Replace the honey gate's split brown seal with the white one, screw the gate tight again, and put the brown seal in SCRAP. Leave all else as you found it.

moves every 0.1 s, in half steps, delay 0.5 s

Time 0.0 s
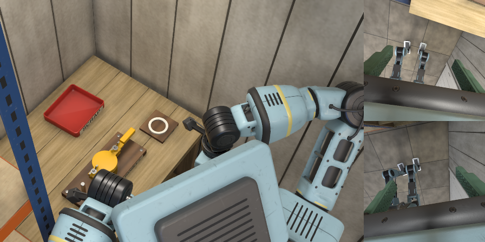C555 R541789417501600500549500587110e616727434 L486789376501600500550500587110e461746304

hold
B497501506
B488503521
B479506537
B475507545
B477506540
B486504525
B497502513
B507504519
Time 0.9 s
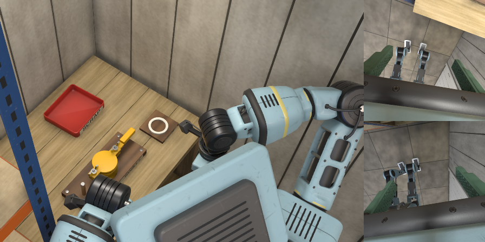C555 R539789414501600499545500589110e615727433 L485790371501600500546500589110e463746299

B513508535
B516511548
B516512550
B513510541
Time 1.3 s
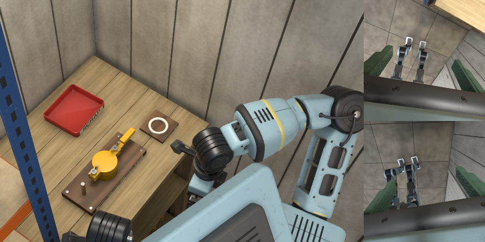C555 R536788403501600500536500593110e608726431 L487789354501600500537499593110e472746280

B507505523
hold
hold
hold
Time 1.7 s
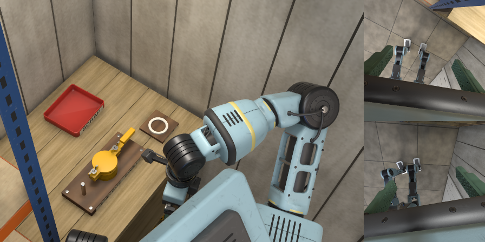C555 R519789396501600500525500597110e591727431 L475789342501600500526500597110e470746269

hold
hold
hold
hold
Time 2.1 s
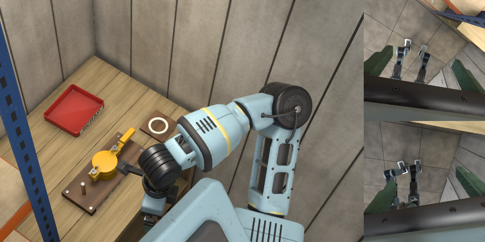C555 R510789391501600500520500598110e576726430 L470789335501600500520500598110e469746258

R481512520500518500460
R460524539500540500460
R447532554500554500460
R440536561500560500460
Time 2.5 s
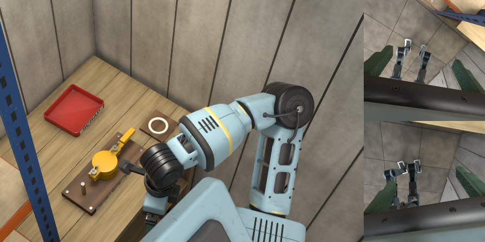C555 R510789391501600500520500598110e577727430 L470789335501600500520500598110e469746259

R436538566500564502460e455510510
R434538566500566502469e451514513
R434538566500566502500e448518513
R434538566500564502500e445520512
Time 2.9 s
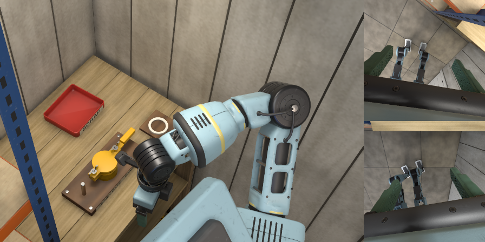C555 R505792397501600500539500592084e574726430 L470789335501600500520500598110e469746259

R434538566500564500500e442514504
R436538566500564500500e442520504
R436536564500564502500e443528508
R439534559500560502500e444526504
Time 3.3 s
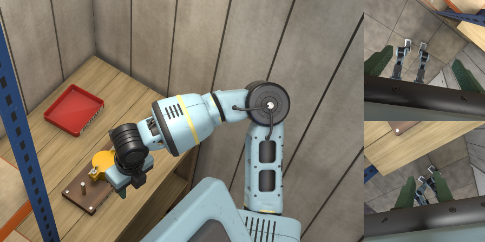C555 R491800411501600499577500563032e565727431 L470789335501600500520500598110e469746259

R450528549502550502500e452524502
R462522537502538502500e467526506
R479512520500520502500
hold
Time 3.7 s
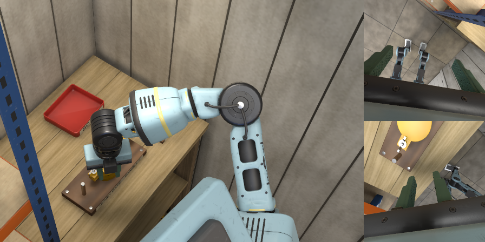C555 R477809425501600499598499520032e552731433 L470789335501600500520500598110e469746259

hold
R502500500500500500500
R500504500500500500497
R498524500
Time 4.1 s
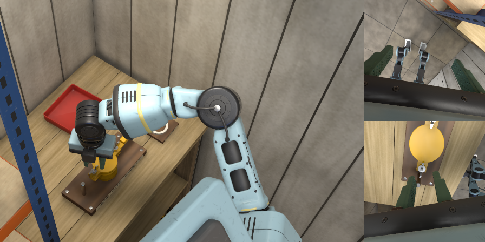C555 R467815435500600500599500486032e542737434 L470789335501600500520500598110e469746259

R498546500500502500500
R498550500
R500542500
R500526500
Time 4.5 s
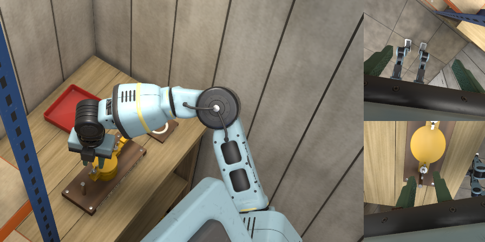C555 R467815435500600500599500485032e541737434 L470789335501600500520500598110e469746259

R500514500
hold
R500502500
R500500500500500500471
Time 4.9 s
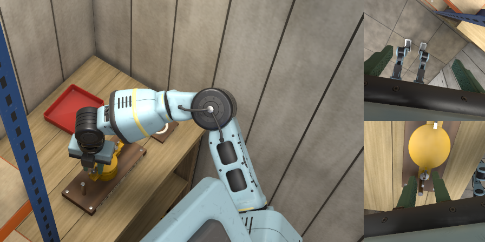C555 R466824435500600500599500484029e539740435 L470789335501600500520500598110e469746259

hold
hold
hold
R500500500500492500500
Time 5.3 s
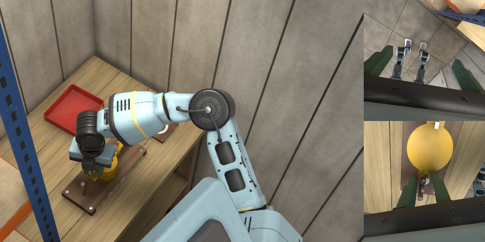C555 R466826435500600500599500484029e538741435 L470789335501600500520500598110e469746259

R500500500500454500500
R500500500500414500500
R502500500502396500500
R502500500502392500500
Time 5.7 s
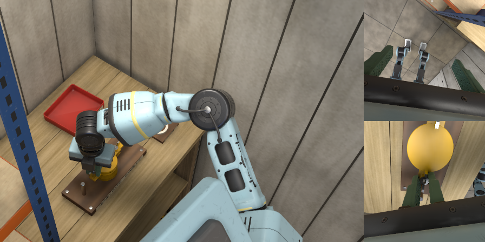C555 R466827435500600500599500484016e538741435 L470789335501600500520500598110e469746259

R502500500502390500500
R502500500502398500500
R502500500500438500500
R502500500500478498500
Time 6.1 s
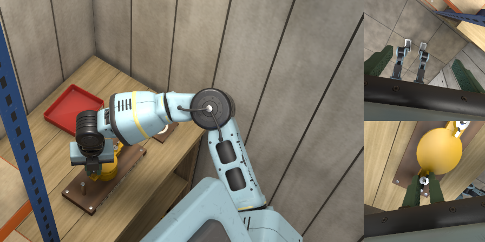C555 R466826435500600500597500526016e539744437 L470789335501600500520500598110e469746259

hold
hold
R502500500500500500512
hold
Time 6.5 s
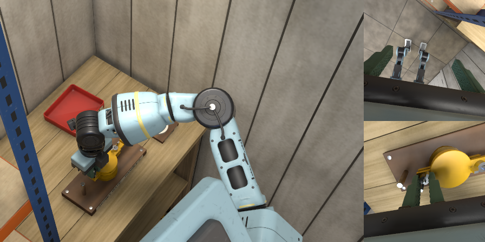C555 R466826435500600500552500585016e541748440 L470789335501600500520500598110e469746259

R500500500
hold
R500496500
R500474500
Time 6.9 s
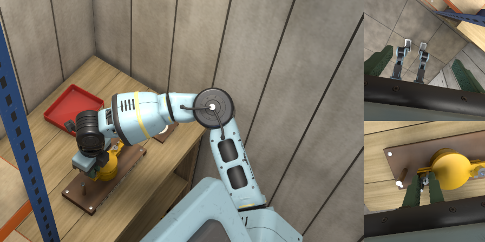C555 R466826435500600500548500588016e540749440 L470789335501600500520500598110e469746259

R502454502500506500500
R511458518500536500503
R523474537500566500500
R530488545500580500500
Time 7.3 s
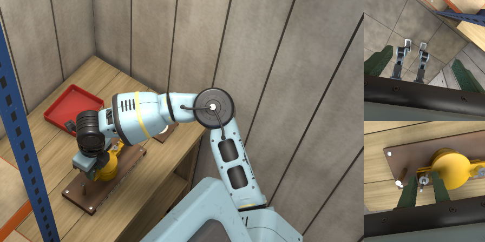C555 R467826435500600500548500588028e541749440 L470789335501600500520500598110e469746259

R533496549500582498500
R531502549500580498500
R531508547500580500500
R530516545500582500500
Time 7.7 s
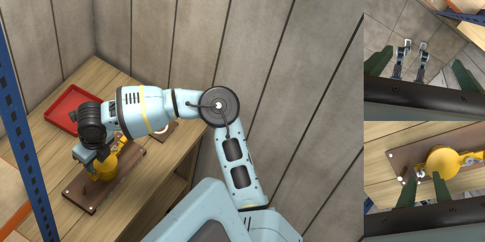C555 R468819438500600500564500577031e543746440 L470789335501600500520500598110e469746259

R525522540500576500500e515500503
R514532524500546500500
R503536508500516500500
R500528500
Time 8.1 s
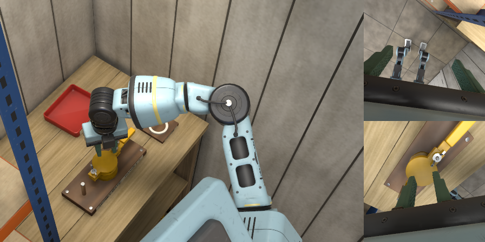C555 R475818449500600500596500526031e549746442 L470789335501600500520500598110e469746259

R500514498500498500469
R500506500
R500502500
hold
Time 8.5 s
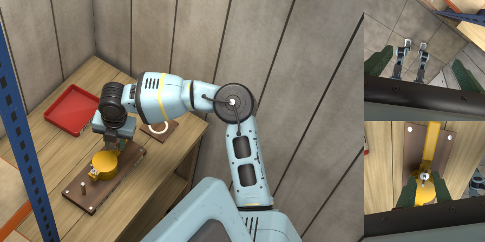C555 R479824456500600500598500482031e553747443 L470789335501600500520500598110e469746259

hold
hold
R500500500500456500500
R500500500500410500500
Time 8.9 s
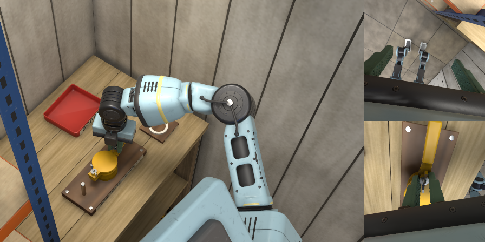C555 R479827455500600500598499483016e552748443 L470789335501600500520500598110e469746259

R500500500500392502500
R500500500500392502500
R500500500500392500500
R500500500500398500512
R500500500500436502500
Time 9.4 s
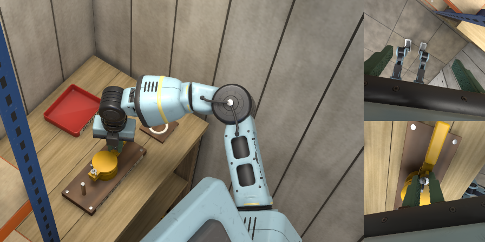C555 R479827455501600500600499505016e552749444 L470789335501600500520500598110e469746259

hold
hold
R500498500500500500503
R498488498
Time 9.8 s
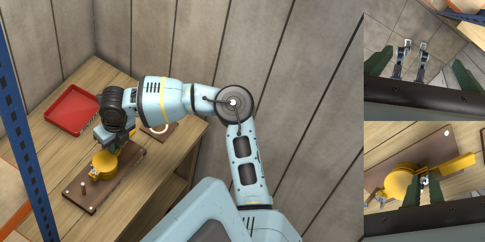C555 R479827455501600500565500576016e554753446 L470789335501600500520500598110e469746259

R495480495500500500506
R476484500
R458492503500498500500
R456500483500496498500
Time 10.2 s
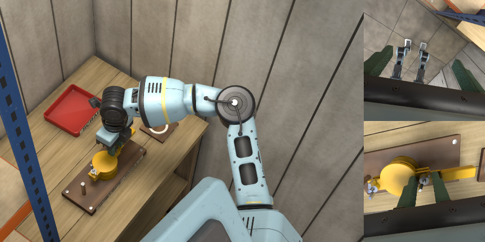C555 R479827455500600500550500587031e555755447 L470789335501600500520500598110e469746259

R469500461500496500500
R498500454500496502500
R529500456500496500500
R548500471500496500500
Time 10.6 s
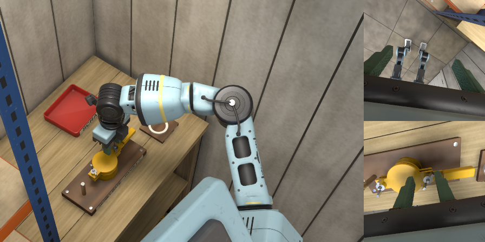C555 R476823455500600500550500587037e552753446 L471789335501600500520500598110e469746259

R552500487500496500500
R545500514500496500500
R529500540498496498500
R502500546500496498500
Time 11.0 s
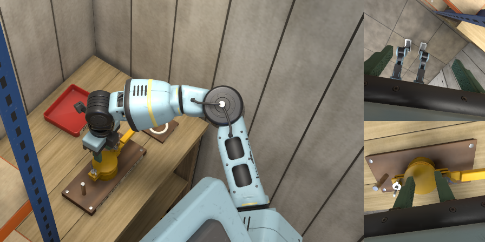C555 R472824448500600500547500588037e547751443 L470789335501600500520500598110e469746259

R473500541
R454498526500496500500
R447500511500496500500
R456500483500496500500
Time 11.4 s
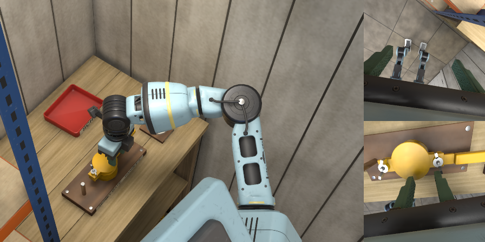C555 R482823448499600500544500590036e557753446 L470789335501600500520500598110e469746259

R474500458500496502500
R504498453500496502500
R531498458500496500500
R548500475500496500500
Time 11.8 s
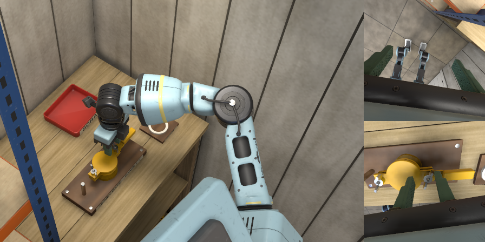C555 R476823455500600499541500591037e553753446 L470789335501600500520500598110e469746259

R553500491500496500500
R544500519500496500500
R526500542
R498502547500498498500
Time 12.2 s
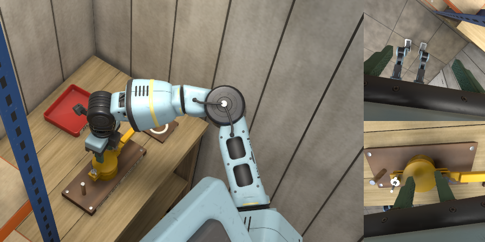C555 R473823447500600500538500592037e548751444 L470789335501600500520500598110e469746259

R470500538500496498500
R451498521500496500500
R446498505500496500500
R458500479500496500500
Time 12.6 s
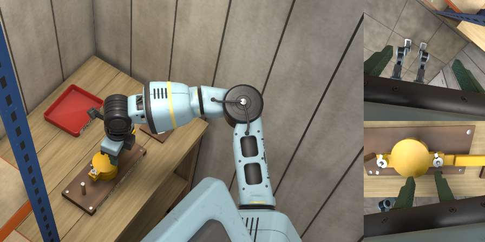C555 R483823448499600500535500594036e558754447 L470789335501600500520500598110e469746259

R478500455502496502500
R508500452500494502500
R534498464
R551500481500496500500
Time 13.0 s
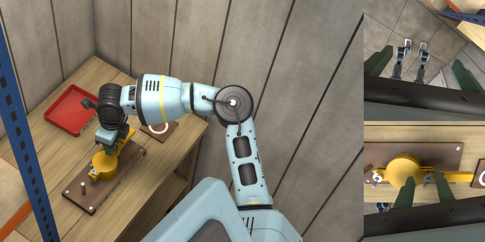C555 R476823455500600499533500594037e553753446 L470789335501600500520500598110e469746259

R554500497
R543500523500496498500
R522500545500496498500
R492502546
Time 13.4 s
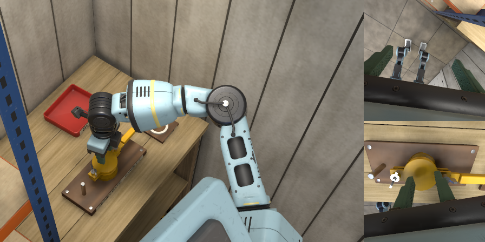C555 R474823447500600500529500596037e548751444 L470789335501600500520500598110e469746259

R465500534500498500500
R450498517500496500500
R447498501500494500500
R461500474
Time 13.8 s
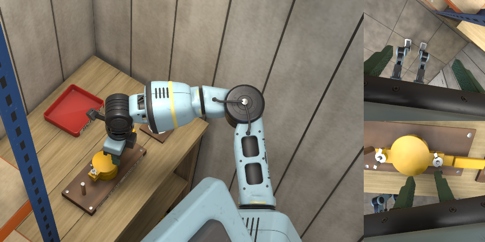C555 R483823448500600500526500596036e559754447 L471789335501600500520500598110e469746259

R482500452500496502500
R512500453500496502500
R537498467500496500500
R552500487500496500500
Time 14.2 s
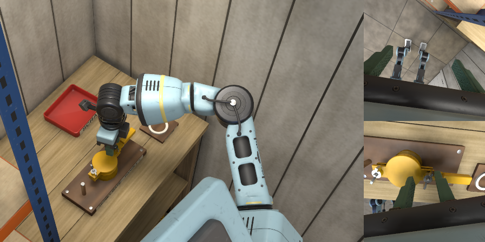C555 R476823454501600500524500597037e553753446 L471789335501600500520500598110e469746259

R555500501500496500500
R541500527500496500500
R517500548
R488502547500498498500
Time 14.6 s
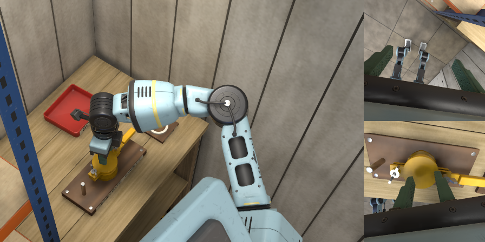C555 R475823446500600500521500598037e549751444 L470789335501600500520500598110e469746259

R467502532
R473502517500514500500
R490508510500530500494
R499514504500538500500
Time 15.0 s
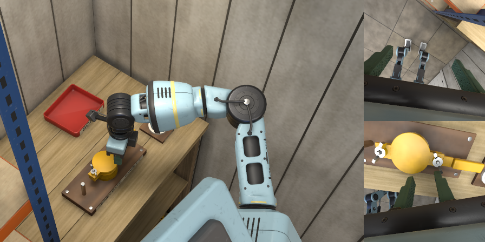C555 R484822449499600500518500598036e560755447 L471789335501600500520500598110e469746259

R500516502500536500500
R500510500500522500500
hold
hold
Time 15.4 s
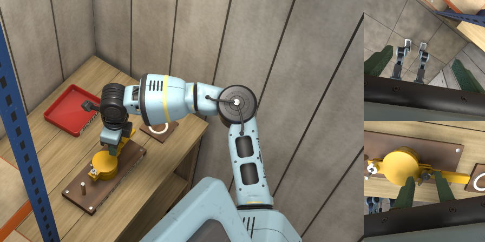C555 R479823455500600500524500597037e555754446 L470789335501600500520500598110e469746259

R500500500500500500469
hold
R500500500
hold
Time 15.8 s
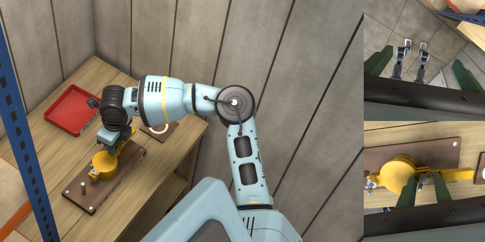C555 R479826455500600500544500590031e554754446 L470789335501600500520500598110e469746259

hold
hold
R500478500
R506458501
R533462502500492500500
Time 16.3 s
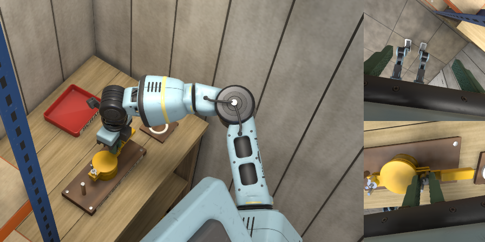C555 R479826455500600500544500590016e554754446 L470789335501600500520500598110e469746259

R560486506500484500500e568522515
R558530506500480500500e560540518
R541572505500480500500
R525592504502480498500
R514588502502482498500
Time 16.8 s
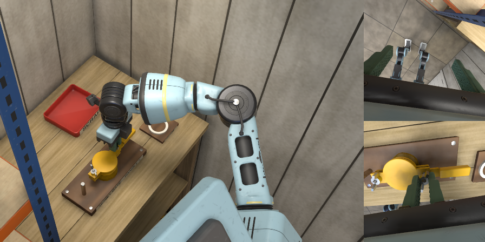C555 R480821456500600500544500590016e555753446 L470789335501600500520500598110e469746259

R506558501500490500500
R502526500
R500508500
hold
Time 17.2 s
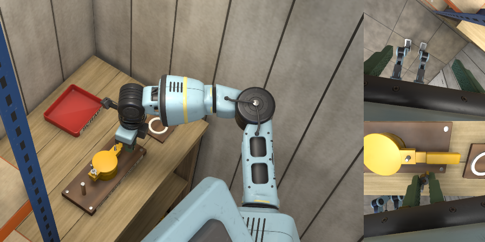C555 R491826457500600500531500595016e567761450 L471789335501600500520500598110e469746259

hold
R500502500500500500512
hold
hold
